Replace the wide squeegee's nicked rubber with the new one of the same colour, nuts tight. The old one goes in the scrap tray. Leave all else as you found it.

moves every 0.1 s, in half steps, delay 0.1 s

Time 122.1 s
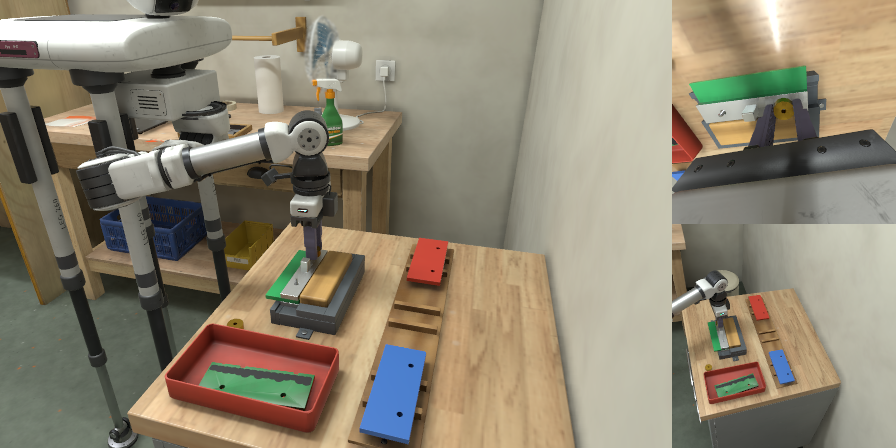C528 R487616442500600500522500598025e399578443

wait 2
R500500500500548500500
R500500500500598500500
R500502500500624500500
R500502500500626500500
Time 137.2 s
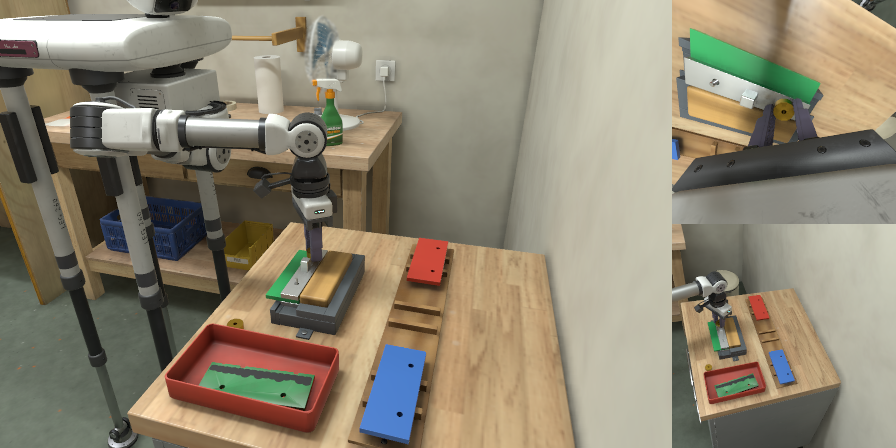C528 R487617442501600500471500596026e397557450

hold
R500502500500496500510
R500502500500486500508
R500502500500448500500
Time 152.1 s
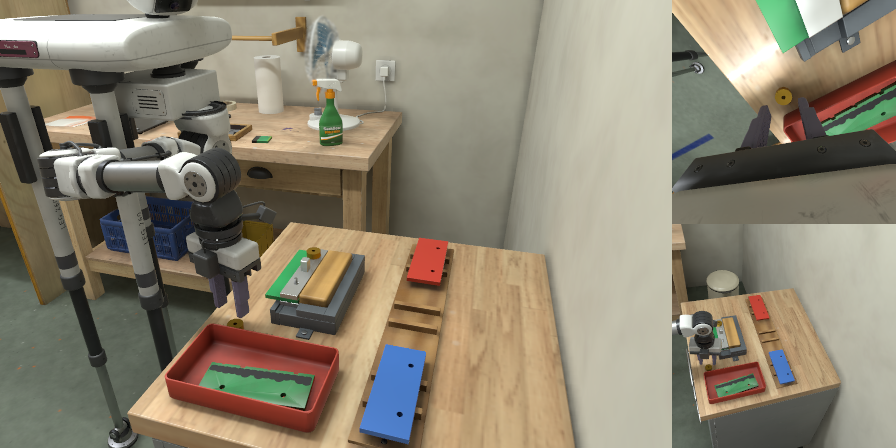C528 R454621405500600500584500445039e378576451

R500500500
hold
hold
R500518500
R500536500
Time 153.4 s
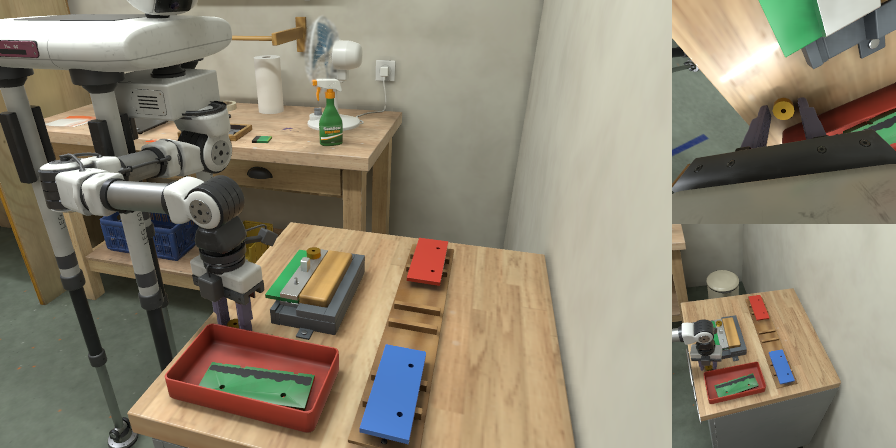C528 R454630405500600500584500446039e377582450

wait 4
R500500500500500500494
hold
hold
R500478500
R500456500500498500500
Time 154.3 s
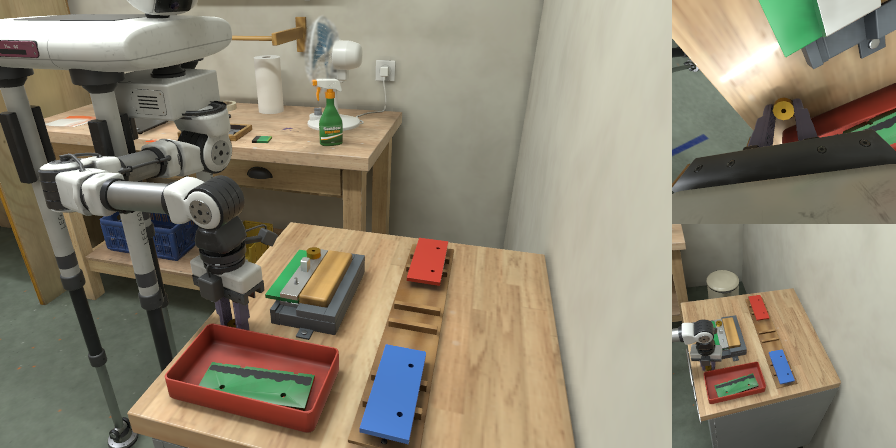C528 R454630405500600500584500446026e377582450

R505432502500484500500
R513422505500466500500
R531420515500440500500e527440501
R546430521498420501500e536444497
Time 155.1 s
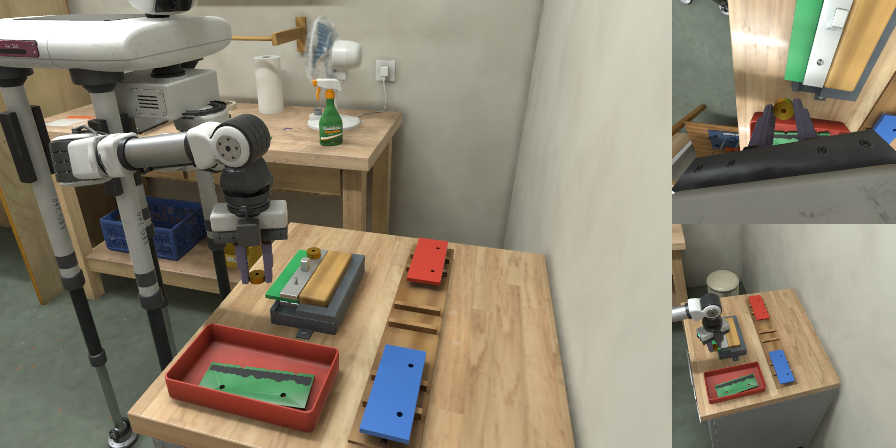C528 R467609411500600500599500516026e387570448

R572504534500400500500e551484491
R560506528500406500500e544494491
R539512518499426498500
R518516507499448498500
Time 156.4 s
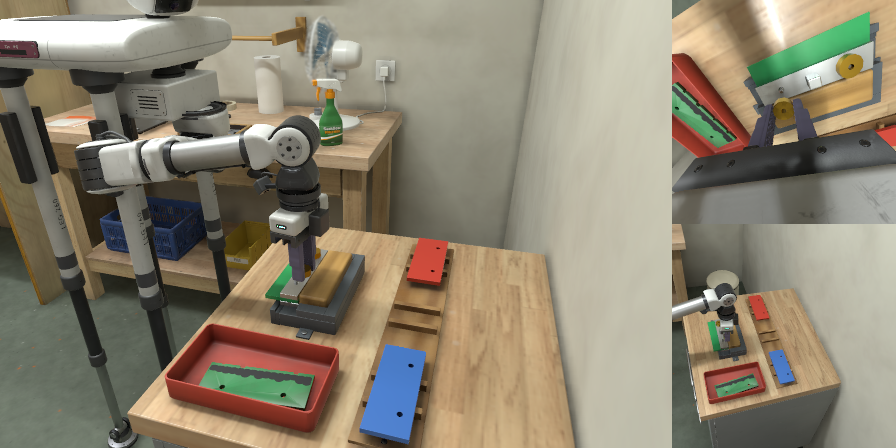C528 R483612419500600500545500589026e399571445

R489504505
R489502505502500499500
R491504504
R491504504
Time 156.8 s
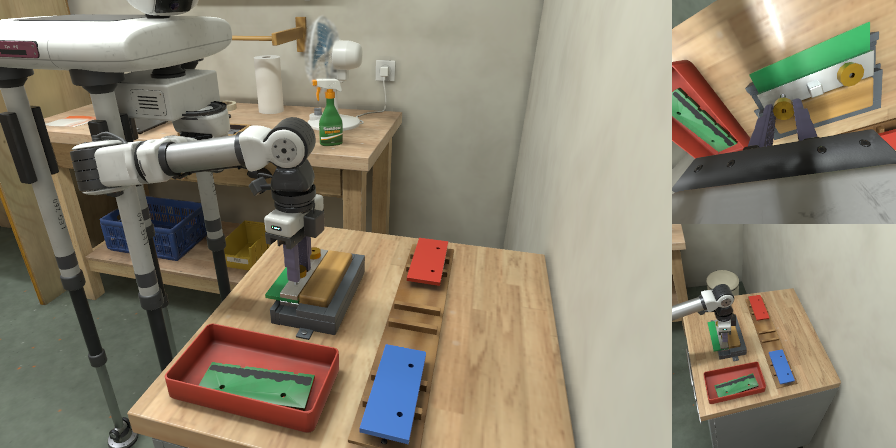C528 R481613420500600500545500589026e397572445

R493506505
R495508502
R498512501
R500512500
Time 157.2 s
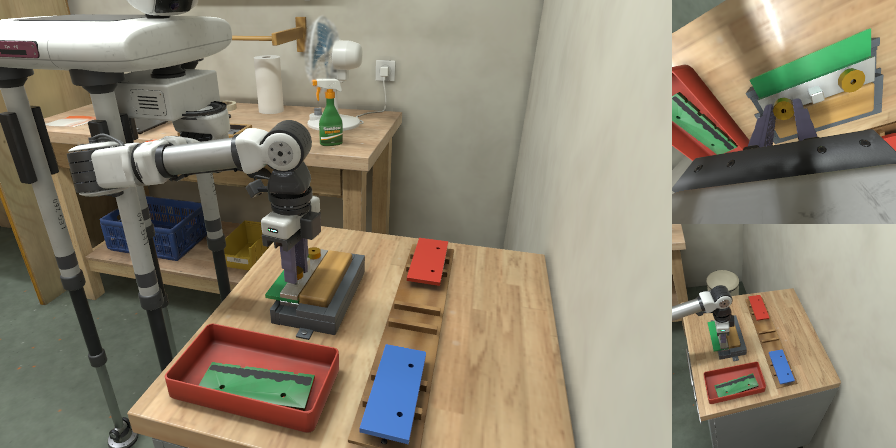C528 R480615421500600501545500589026e395572445

R500514500
R500512500
R500510500
hold
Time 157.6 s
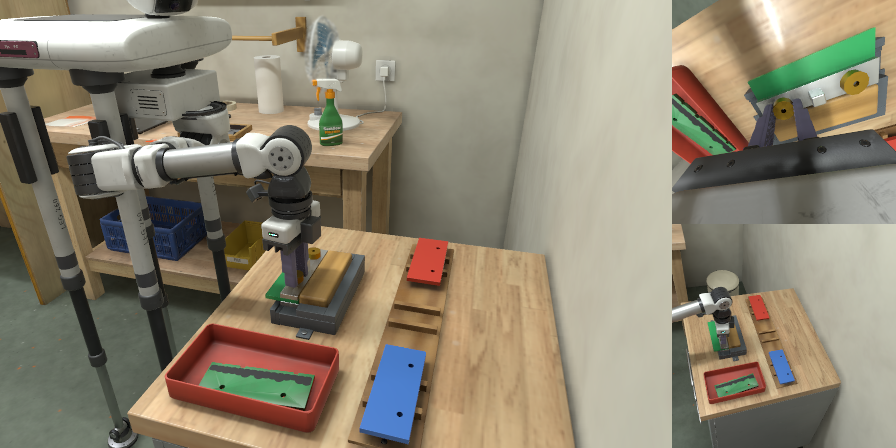C528 R480616421500600500545500589026e395573445

hold
R500510500501548502500
R498510501503598501500
R498508501503626501500
R498508501503628501500
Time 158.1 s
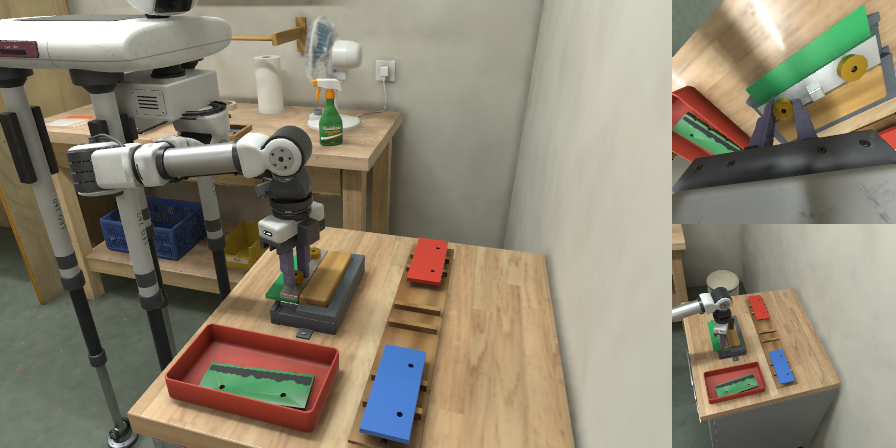C528 R480617420500600500570500572026e395572446

R500508500503628501500
R501508502503628501500
R501508502503628501500
R501508502503630501500
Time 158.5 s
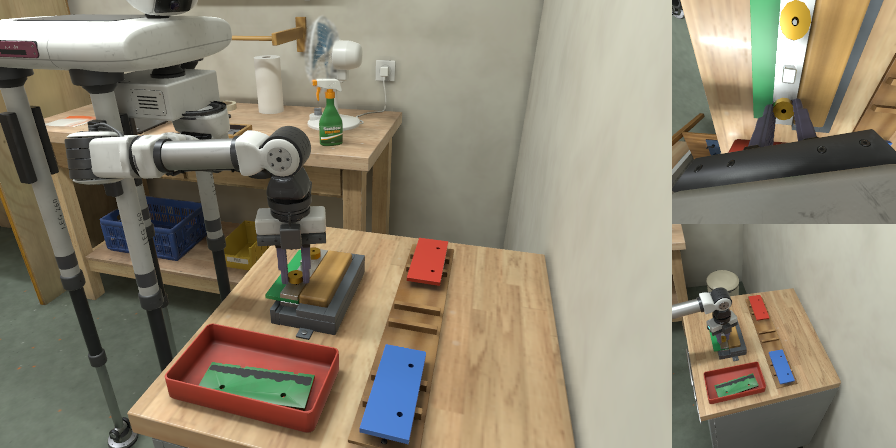C528 R479617420500600500600500492025e394567447

R501508502502630499500
R503508503500628500500e501482506
R503508503501628502500e501494502
R503508501502628499500e501492502
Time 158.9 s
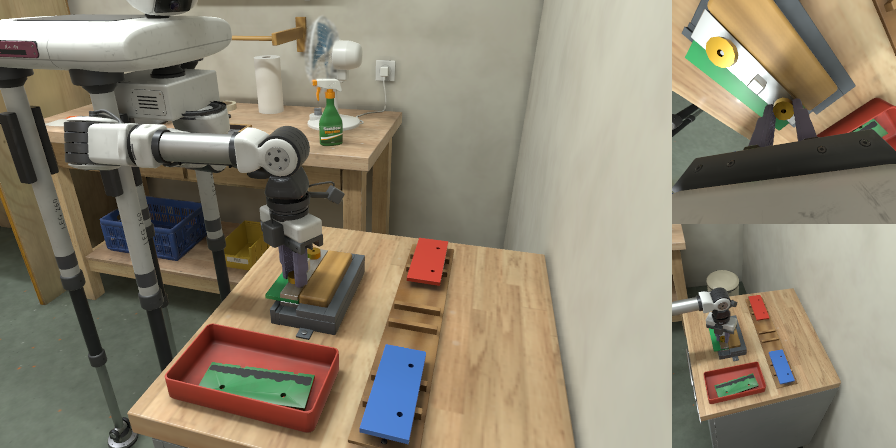C528 R479617420500600500557499418025e394562449

R503508501502628499500e499506498
R503508501502628499500e502502499
R504506500502630499500e502512495
R504506498501630502500e503506497
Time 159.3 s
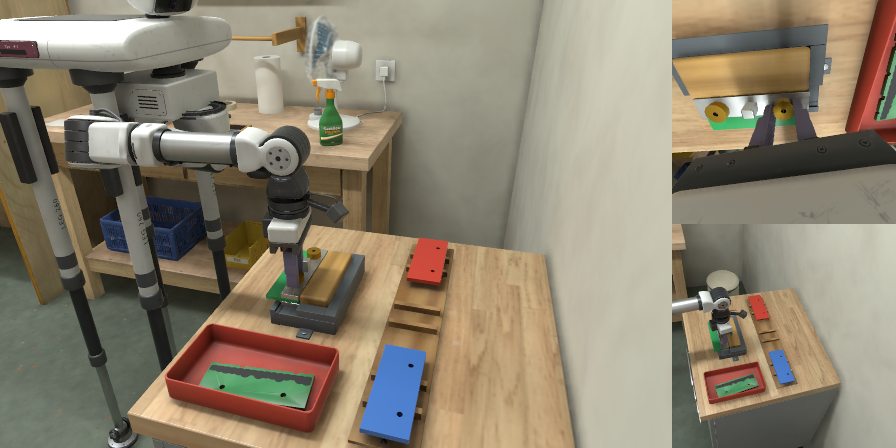C528 R479617421500600499474500403025e394562449

R504506498503630501500
R502506499500628500500e501506497
R501506497500628500500
R501506497500628500500e502500499
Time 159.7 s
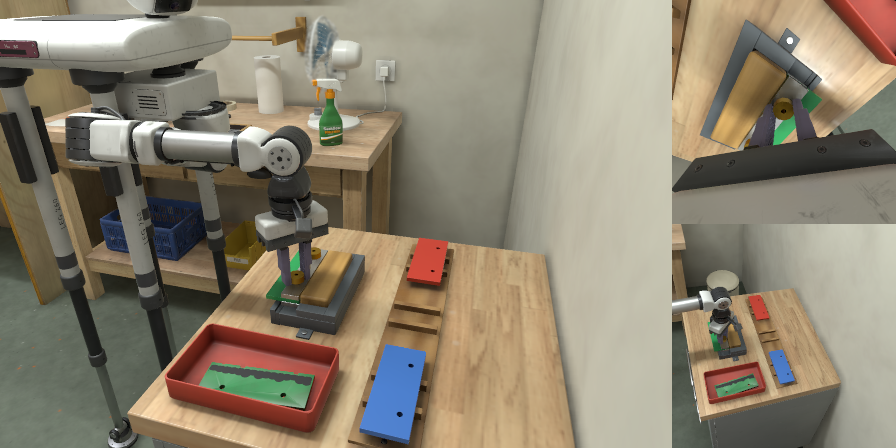C528 R480617421500600499409500459025e394561449

R501506497501630502500e504502498
R501506497501630502500
R499506498501630502500e501506497
R499506498501628502500e501506497
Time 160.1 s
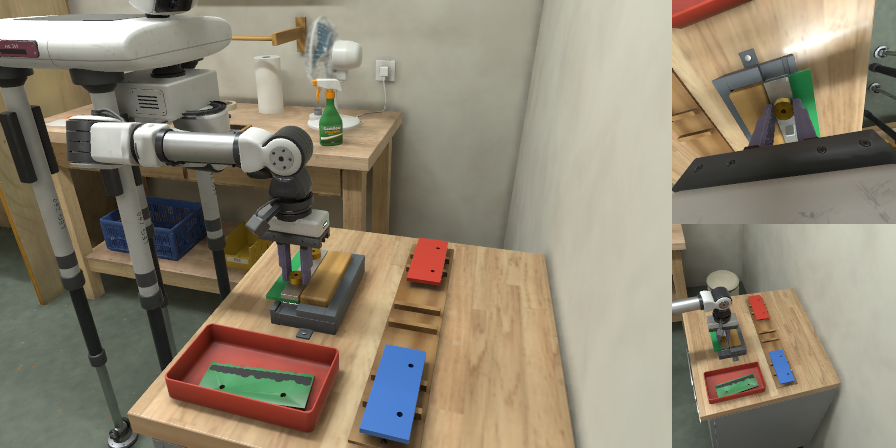C528 R480617421500600499410500544025e395561449

R499506498503628501500
R499506498503622501500
R497506499501582502500
hold
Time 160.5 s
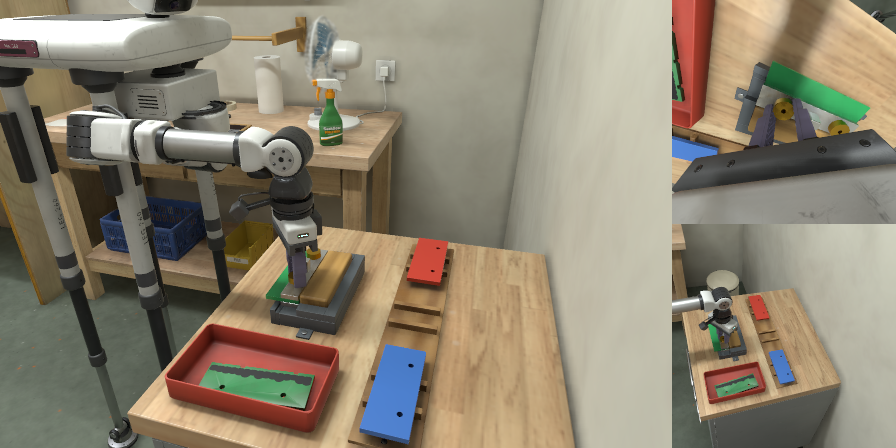C528 R480617421500600500475500597025e395559450

hold
hold
R500500500500500500500
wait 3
R498504501500498500510
R498506501501490502509
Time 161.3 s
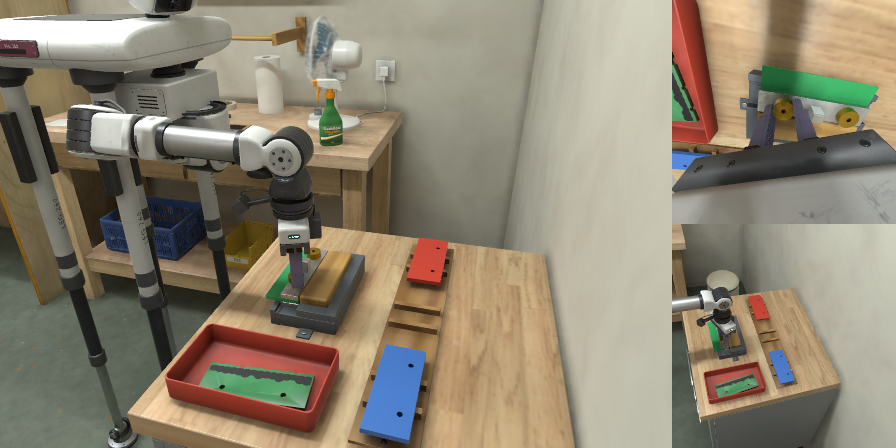C528 R480617421500600500490500599025e395558450

R497506499501450502500
R497506499500408500500
R500502500500384500500
R500500500500380500500
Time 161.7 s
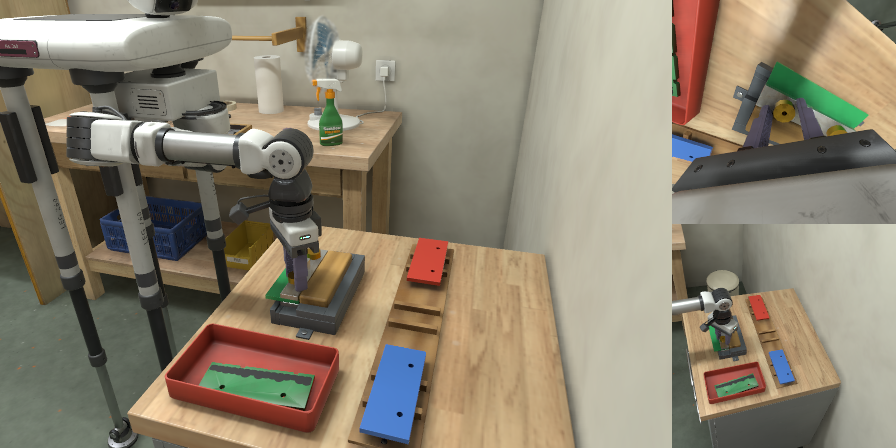C528 R480618420499600500450500587034e395560449

R503500501500378500500
R500500500499378498500
R500500500499378498500
R499500498500378500500
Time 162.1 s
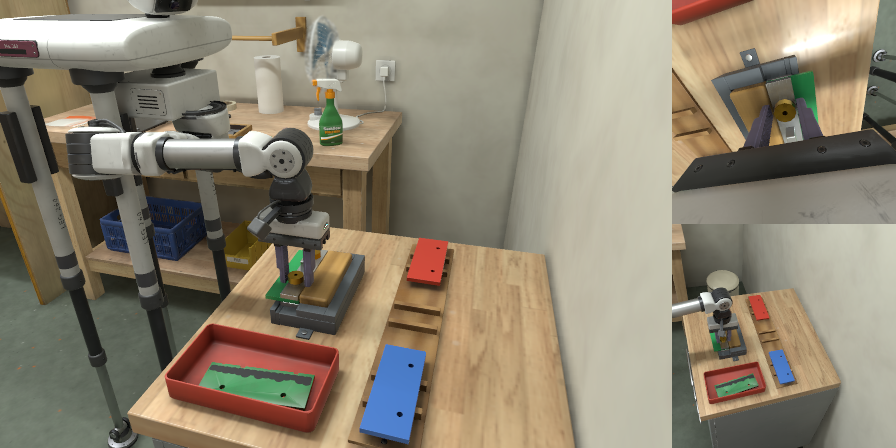C528 R480618421500600499402500521034e394566447

R500500500500378500500
R500500500499378498500
R500500500499378498500
R500500500500378500500
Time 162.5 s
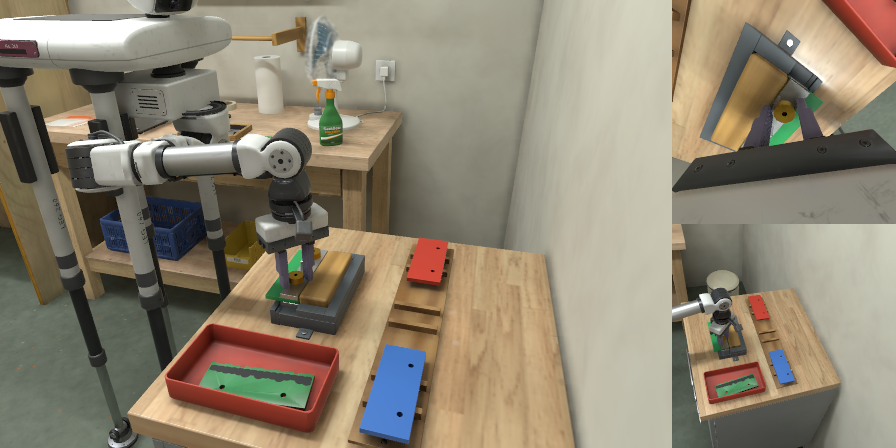C528 R480617421500600500419500441034e394571446

R502500499498378501500
R500500500499378498500
R500502500499378498500e496506500
R500500500500378500500e496496502
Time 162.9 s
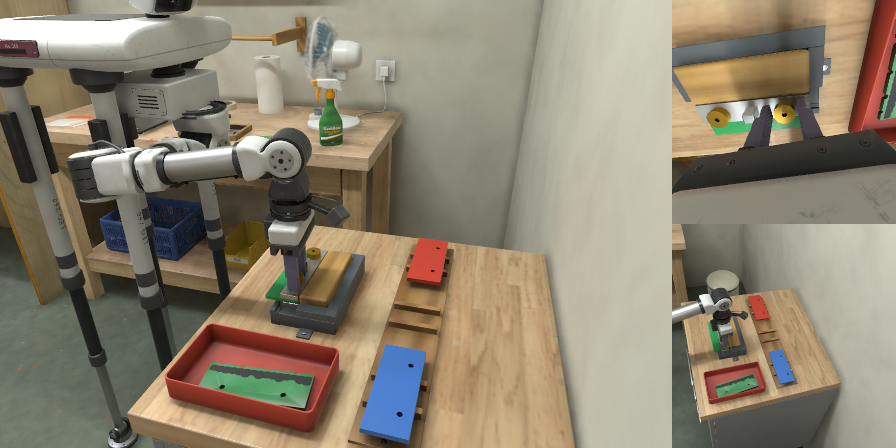C528 R480618421501600500491500400034e395575445

R500500500498378501500
R500500500500378500500
R500500500500378500500e500502500
R500500500499378498500e499488503
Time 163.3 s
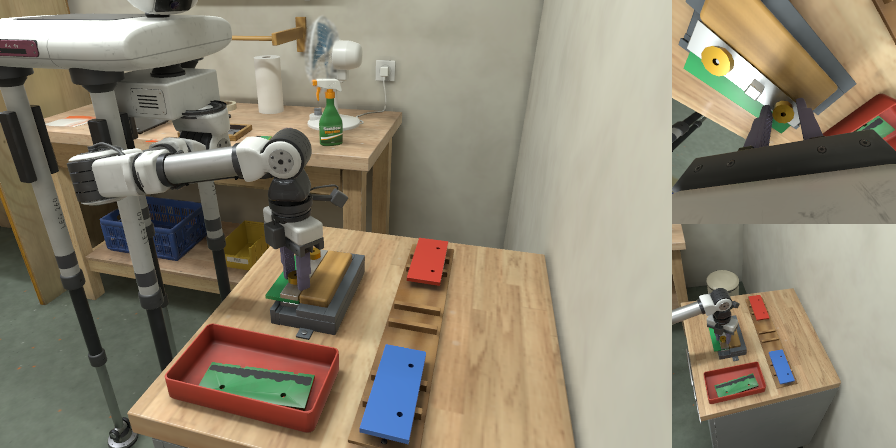C528 R480618421500600500568500427034e395576445

R500500500499380498500
R500500500500380500500
R500500500500378500500e502502499
R500500500500378500500e497486503
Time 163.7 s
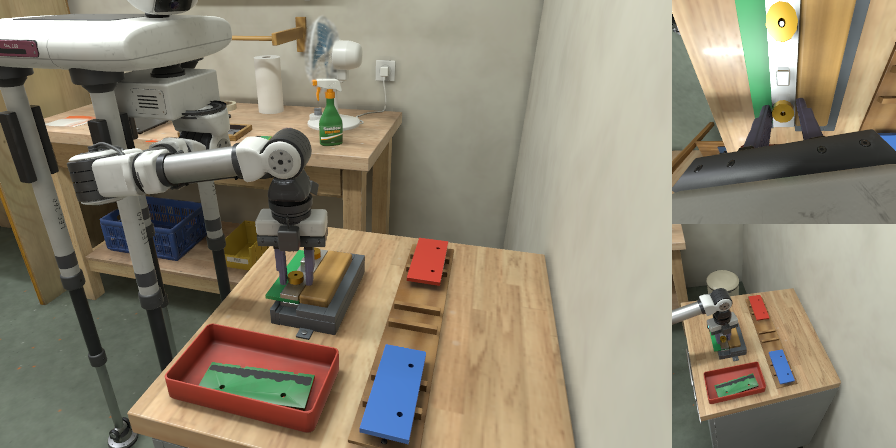C528 R480618421500600501600500502034e395576445

R498500501499378498500
R500500500499386498487
R500502500500426500500
R500500500498480501500
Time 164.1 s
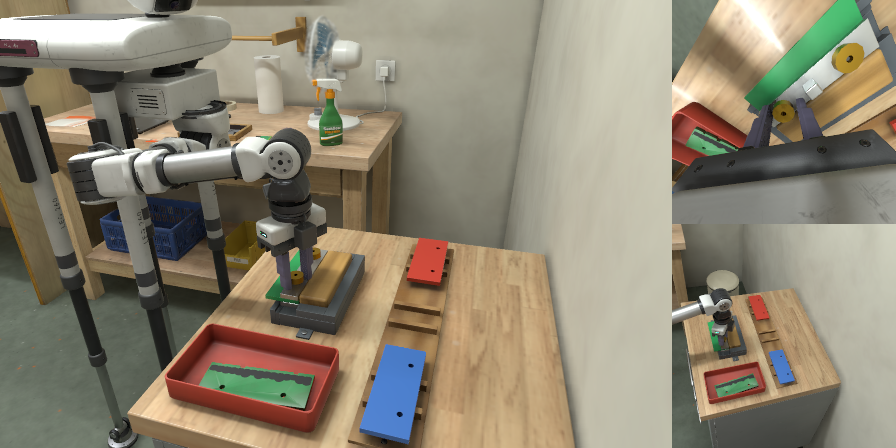C528 R480618421500600501568499573034e395576445

R500500500500546500500
R500500500500594500500
R500500500501618502500
R500500500501622502500
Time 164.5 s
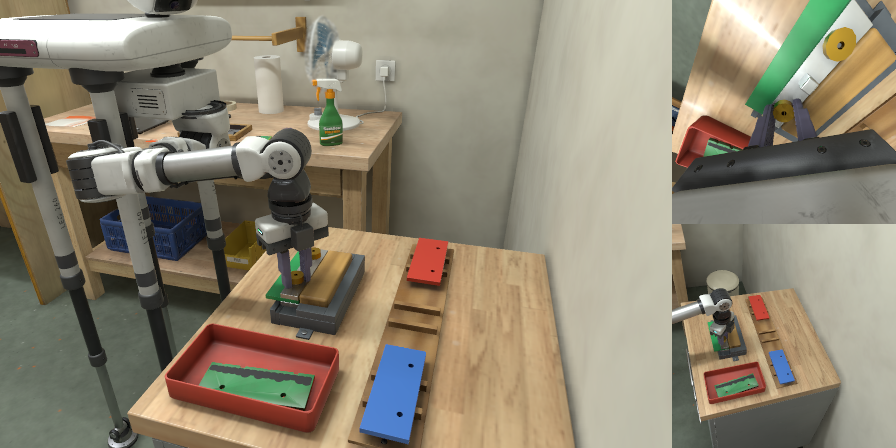C528 R480618421500600500590500544026e395575445

R503500501500624500494
R503500501500624500500e495472509
R502500499500624500500
R500500500500624500500
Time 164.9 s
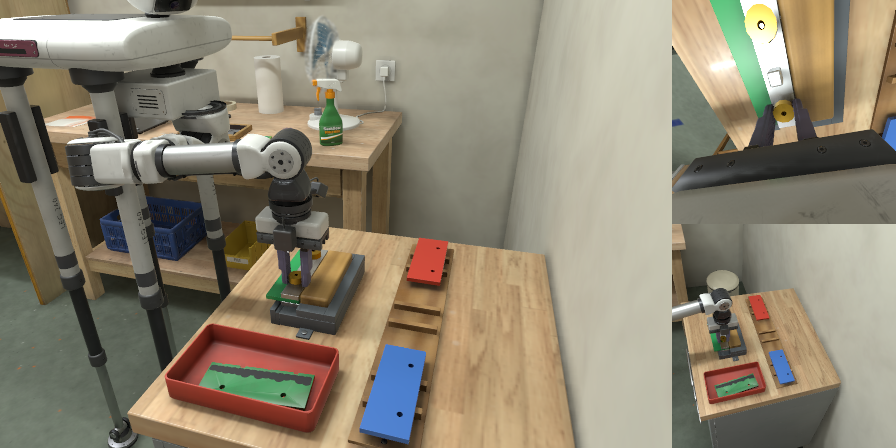C528 R480618421500600500592500461025e394570446

R502500499500624500500
R502500499500624500500
R502500499500624500500
R502500499500624500500e501482506
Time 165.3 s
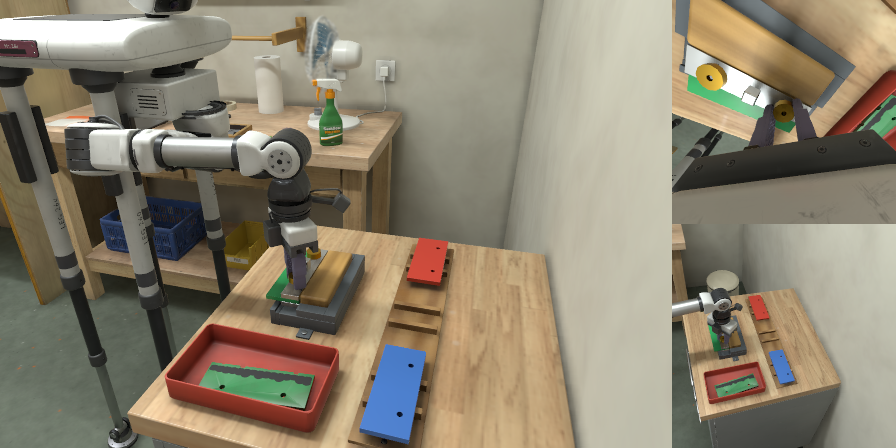C528 R480618421500600500531500405025e394564448

R502500499502624499500e501496502
R502500499502624499500
R502500499500624500500e501506497
R502500499500624500500
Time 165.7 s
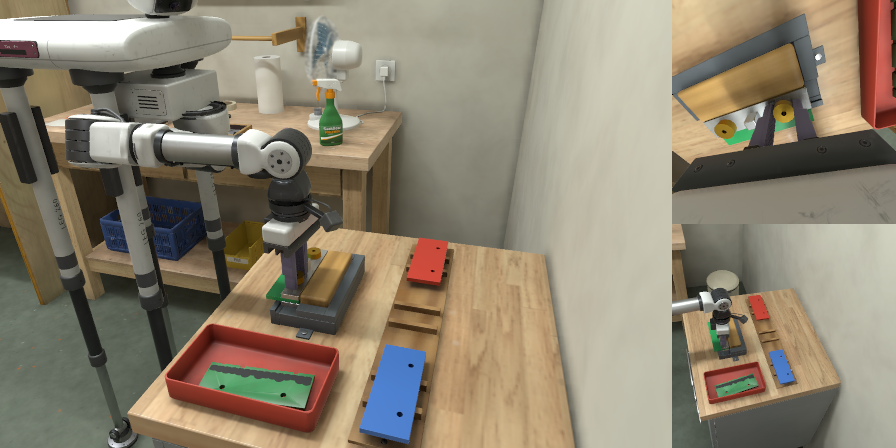C528 R480618421500600499448500414025e394561449

R502500499500624500500e502498499
R502500499501624502500e505502498
R502500499500624500500
R501502497500618500500e502502499
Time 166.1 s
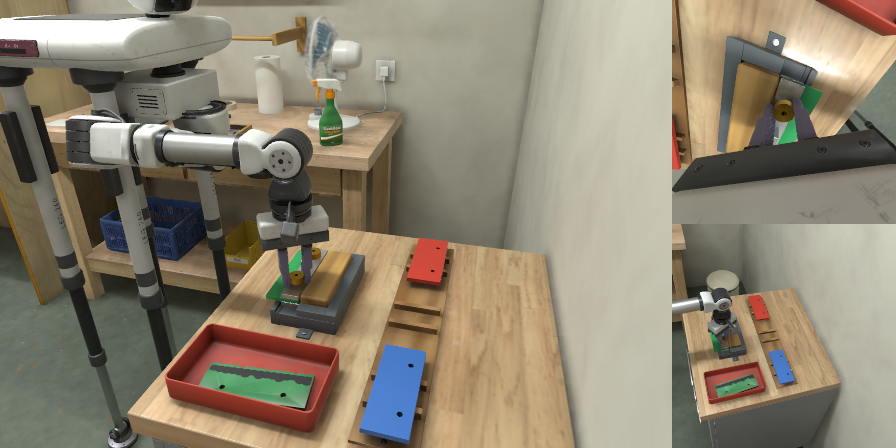C528 R480618421500600500401500483025e394562449

R501500497500592500500e500514496
R501502497500562500500
R499502498500546500500
R499502498500542500500
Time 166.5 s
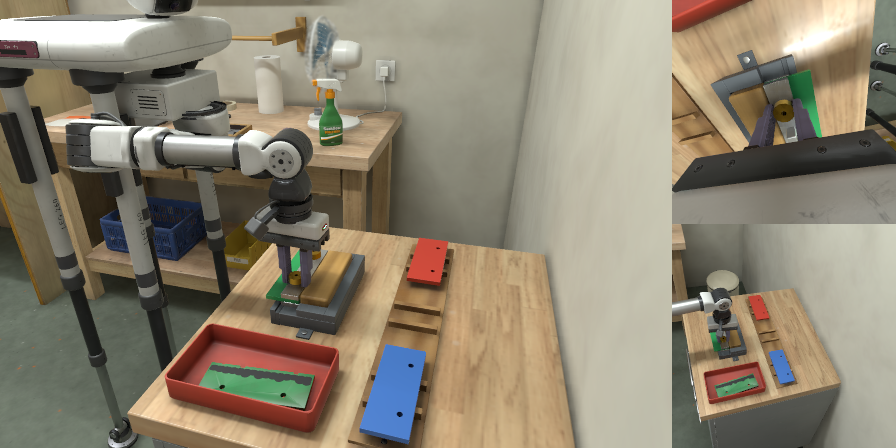C528 R480618421500600500408500540025e394563448

R499502498501540502500
R499502498501546502500
R500502500501572502500e500510496
R499502498501602502500e500510496
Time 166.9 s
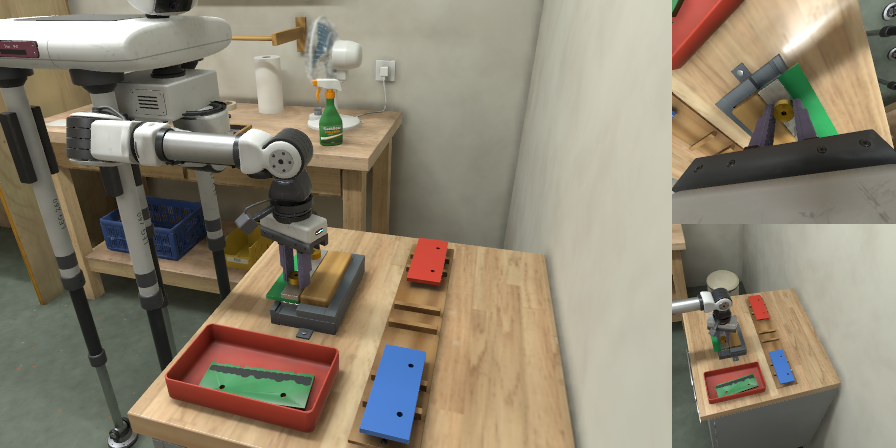C528 R480618421500600500425500566025e395561449

R500502500501618502500
R500502500501616502500
R500502500501576502500
R500502500502532499500
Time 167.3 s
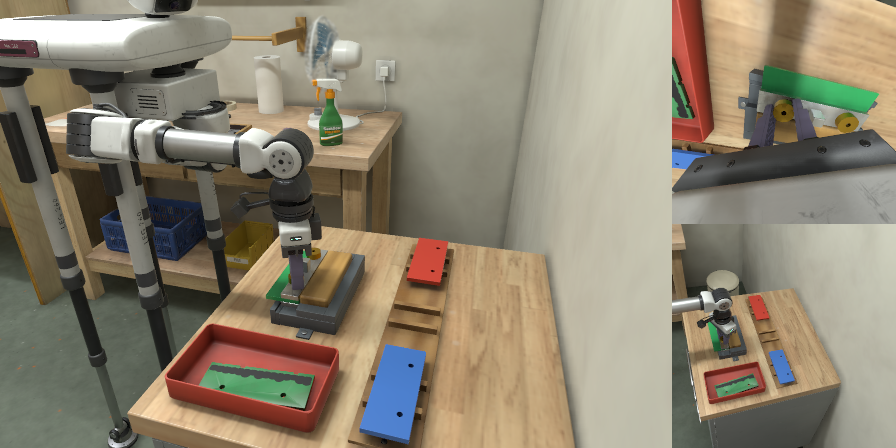C528 R480618421500600500492500600025e395559449

hold
hold
R498502501501498502510
R498502501500488500509
R500502500500448500500
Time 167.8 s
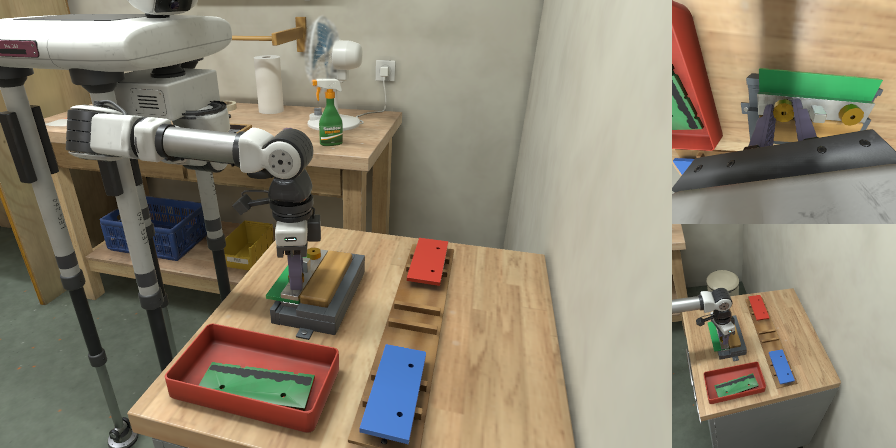C528 R480618421500600500499500600025e395558450

R500502500500406500500e497532488
R504500498500382500500
R502502499500378500500
R501500502500376500500
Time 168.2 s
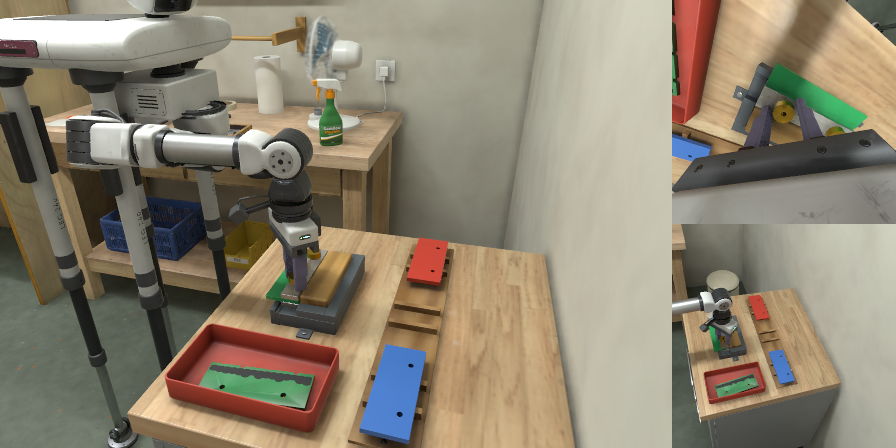C528 R480618420499600500449500586034e395562448

R500500500499378498500
R502500499499378498500
R500500500500378500500
R500500500500378500500
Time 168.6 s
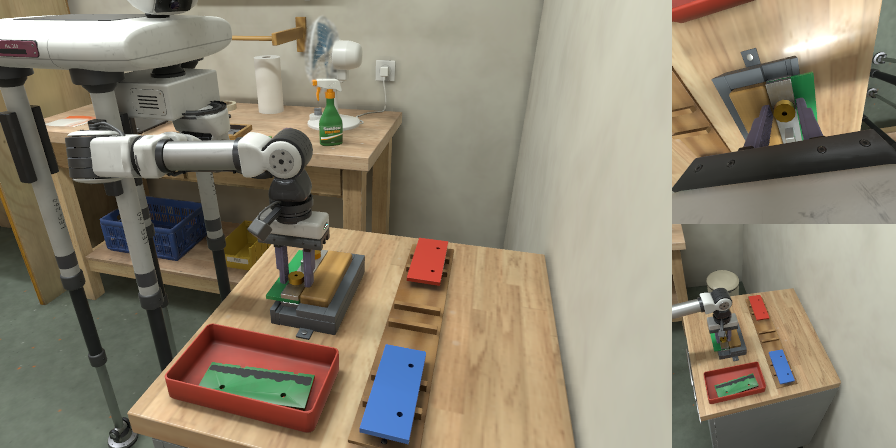C528 R480618420500600499402500519034e394568447

R500500500500378500500
R500498500499378498500
R500500500499378498500
R499500498498378501500
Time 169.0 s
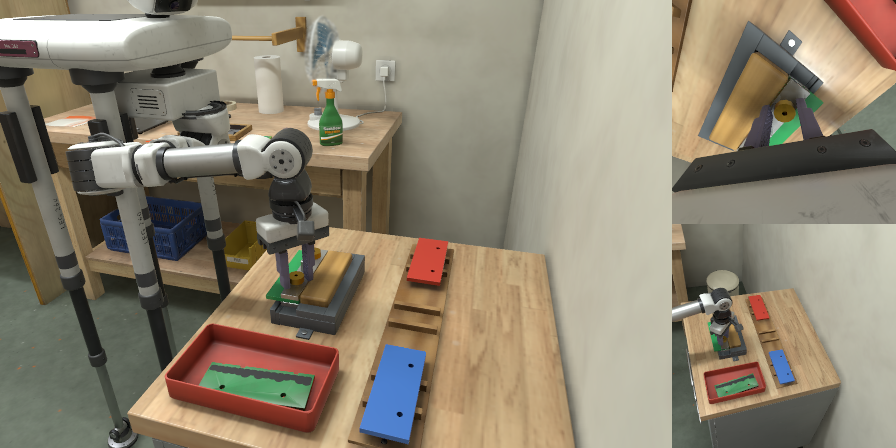C528 R480618421500600500421500439034e394573445

R500500500498378501500
R500500500500378500500e496496502
R500500500500378500500
R500498500499378498500
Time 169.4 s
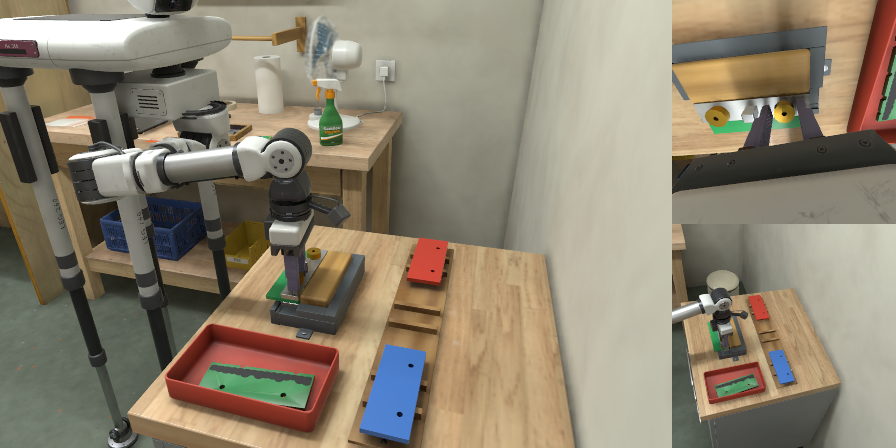C528 R480618421500600500493500400034e395575445

R500500500499378498500
R500500500500378500500e499490503
R500500500500378500500
R500498500500380500500
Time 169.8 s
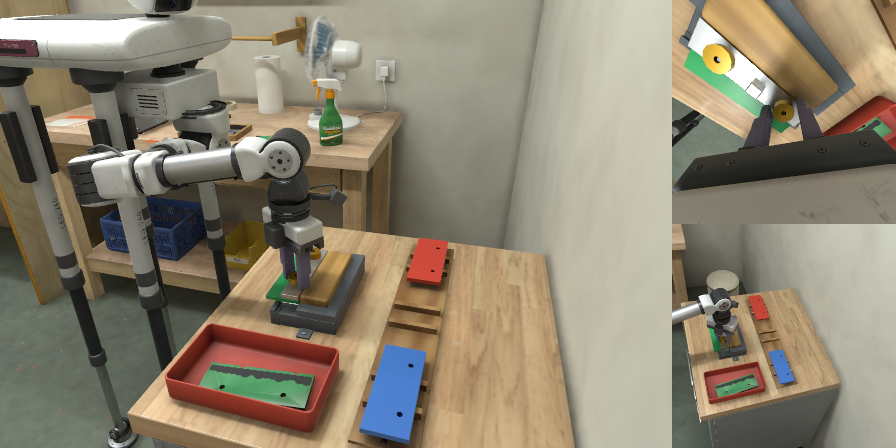C528 R480618421501600500570500429034e394576445

R500500500500380500500e501512497
R500500500499378498500e497486503
R500500500499378498500
R500498500500378500500
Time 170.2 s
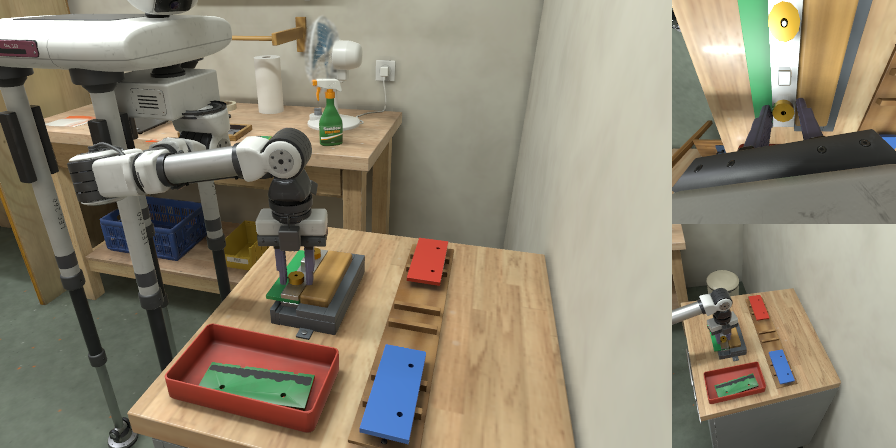C528 R480618421500600501600500504034e395575445

R500500500500386500487
R500500500498426501500
R500500500498480501500
R500500500500544500500
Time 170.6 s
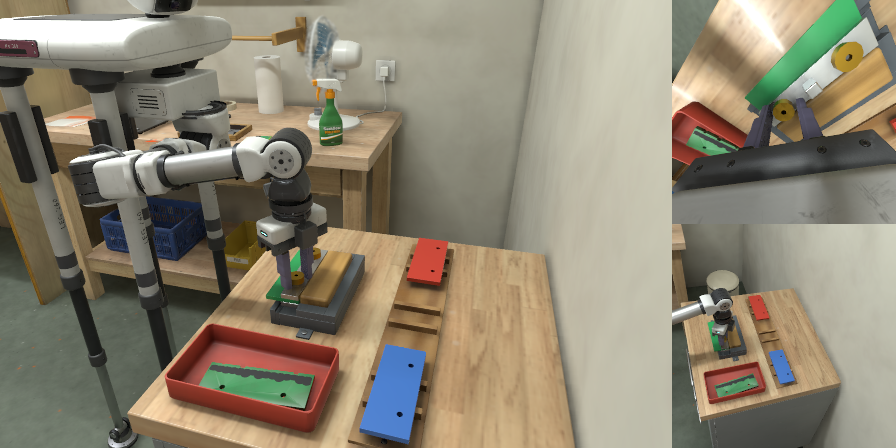C528 R480617421500600501572500570034e395577444

R500500500502592499500e495482504
R500500500500616500500
R500500500500622500495
R501500502500622500500
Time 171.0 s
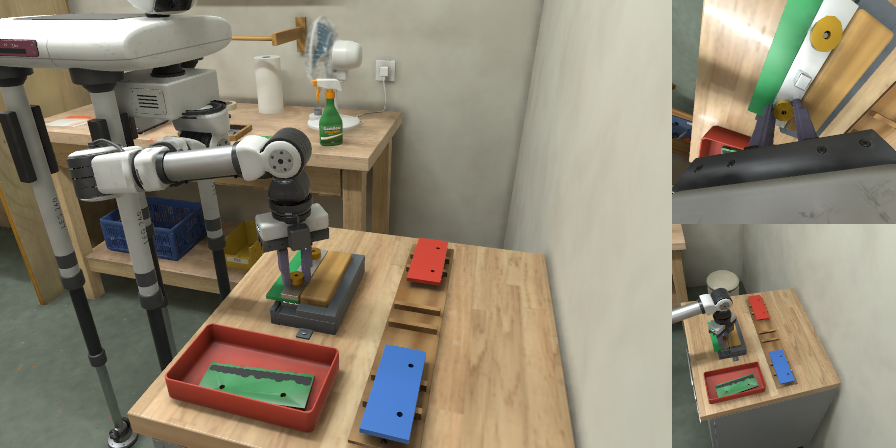C528 R480617421500600500596500527026e395574445

R501500502502622499500
R500500500502622499500
R500500500503622501500
R502502499501622502500
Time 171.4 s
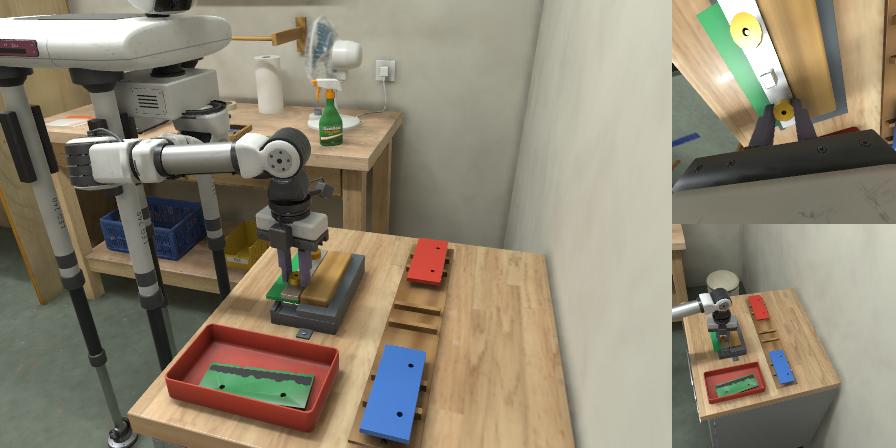C528 R480617421501600500584499446025e394569446

R502502499501622502500
R502502499500622500500
R502502499500622500500
R502502499500622500500e502490504
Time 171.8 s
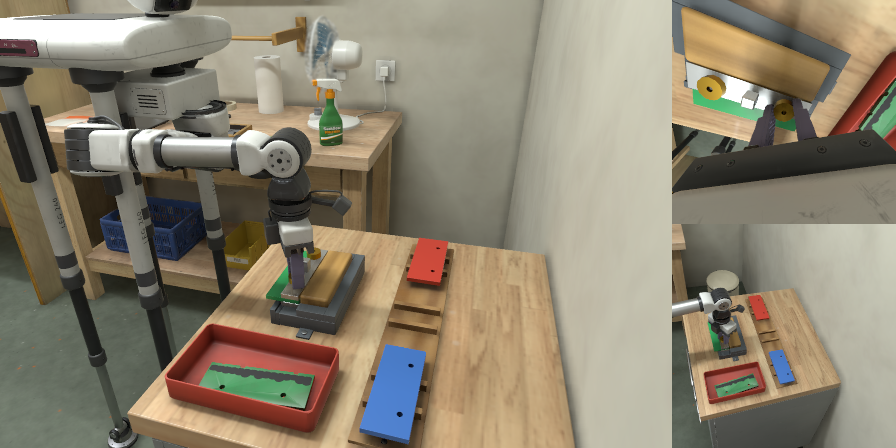C528 R480617421501600500516500401025e394564448

R502502499500622500500
R502502499501622502500e503492503
R502502499501622502500e499506498
R502502499500622500500
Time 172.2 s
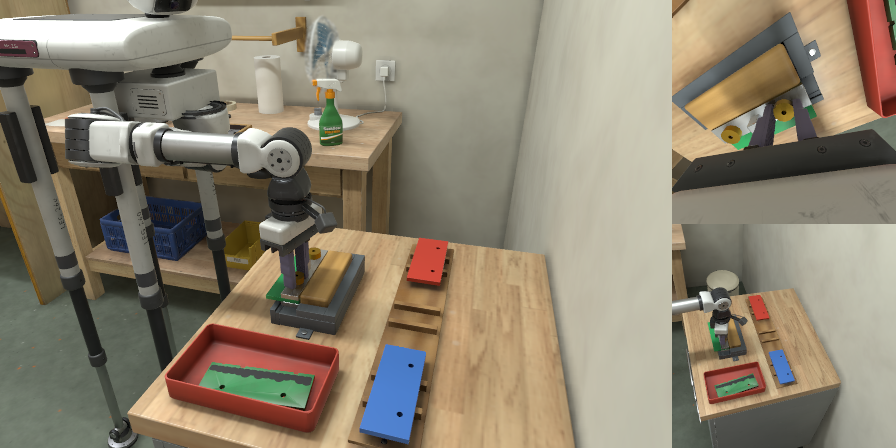C528 R480617421500600499437499423025e394561449

R502502499500622500500e501506497
R500502500500622500500e501506497
R500502500500620500500
R500502500502620499500e502500499
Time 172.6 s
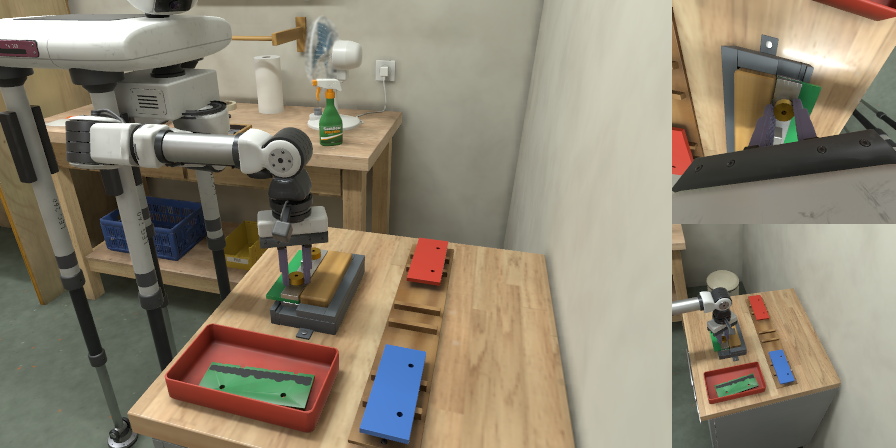C528 R480617421500600499400500496025e394562449

R500502500503622501500e502502499
R500502500503622501500
R500502500501622502500e502502499
R500502500501622502500e501506497
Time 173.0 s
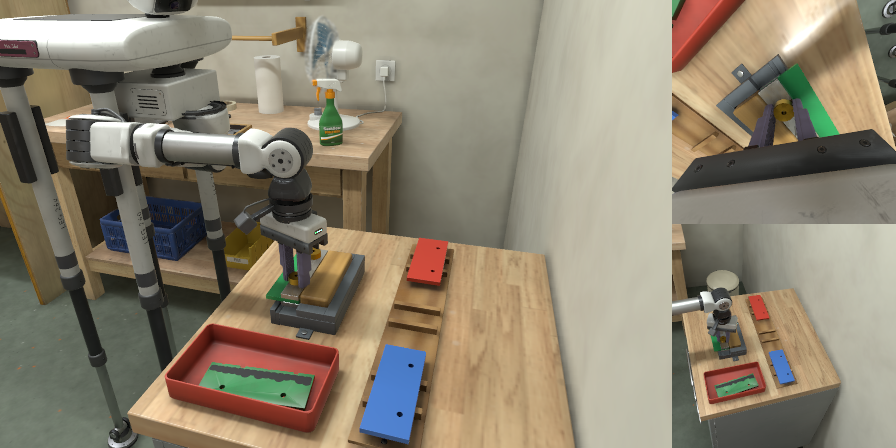C528 R480617421500600500430500571025e395561449

R500502500501614502500
R500502500501576502500
hold
R500502500500506500500
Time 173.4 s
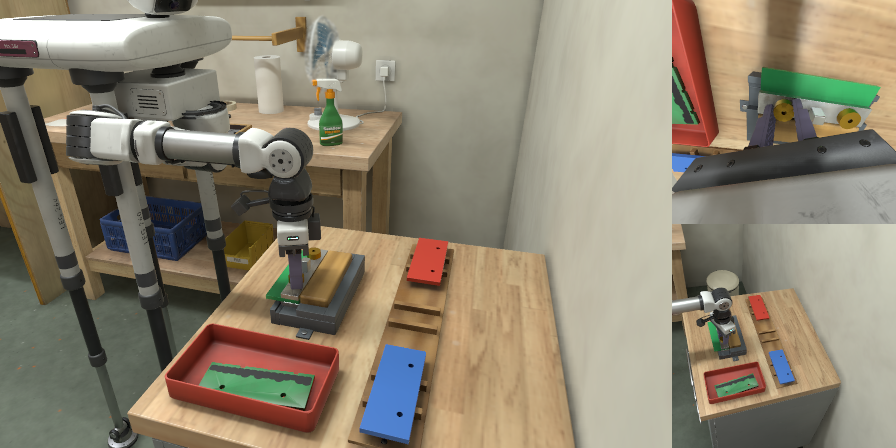C528 R480617421499600500495500600025e395560449

hold
hold
R500502500500496500510
R500502500500488500509
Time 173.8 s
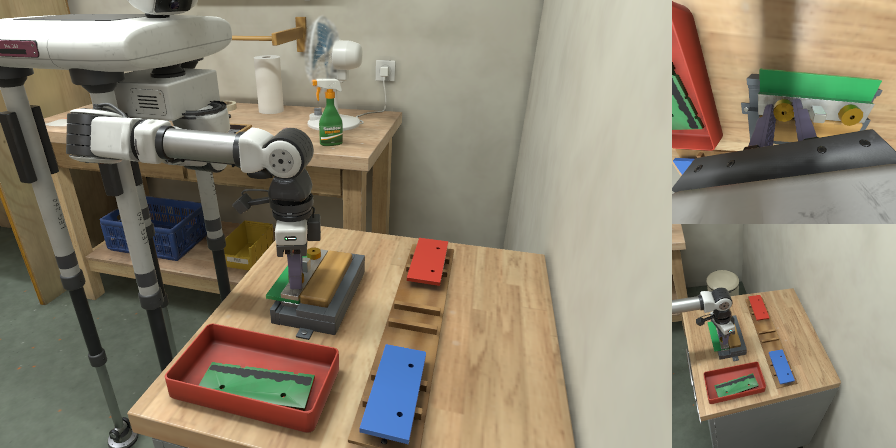C528 R480617421499600500498500600025e395559450

R500502500500448500500
R500502500500408500500
R502500499500382500500
R500498500500378500500
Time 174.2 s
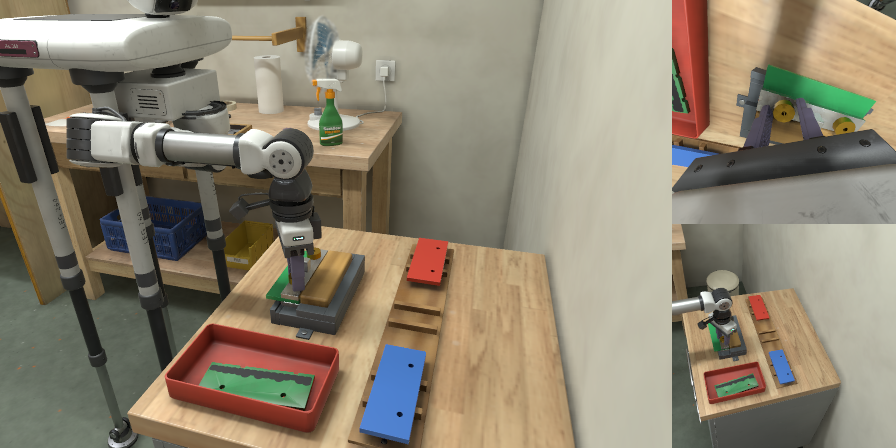C528 R480618421499600500467500594034e395561449

R500498500499378498500
R500500500499378498500e498534490
R500500500500378500500
R500500500500378500500
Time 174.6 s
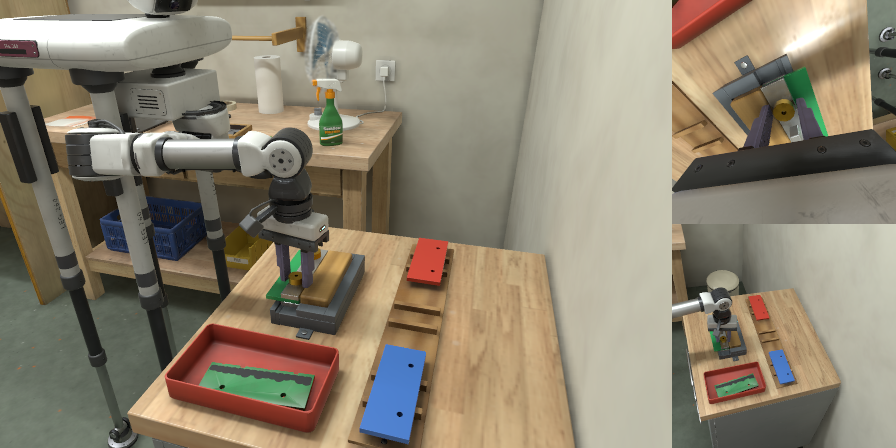C528 R480617421500600499408500538034e394567447

R500500500500378500500
R500500500499378498500
R500500500499378498500
R499500498499378498500
